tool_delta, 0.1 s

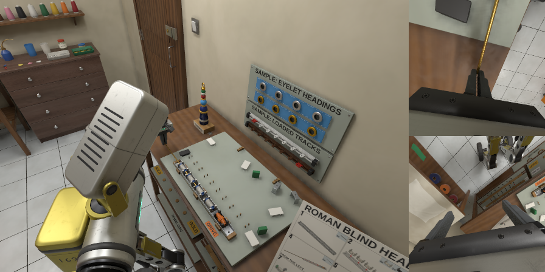R 3 547 68, 0 100 0, -11 0 99, 110. L -231 807 925, 0 100 0, -85 0 -53, 5. Base. Camera 862, -1 64 77, 100 1 0

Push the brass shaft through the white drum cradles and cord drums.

L506500500500500500495 B500500500
